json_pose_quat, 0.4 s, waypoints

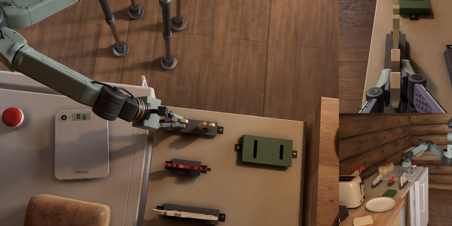R 575 318 83, -12 70 -71, 99 17 0, 9. Base. Camera 722 345 1084, -16 -5 -99, -28 96 -1
{"arm": {"position": [0.575, 0.318, 0.083], "rotation": [0.292, -0.595, -0.706, -0.249], "gripper": 0.009}, "base": [0.000, 0.000, 0.000]}

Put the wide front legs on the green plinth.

{"arm": {"position": [0.580, 0.318, 0.120], "rotation": [0.288, -0.606, -0.697, -0.254], "gripper": 0.000}}
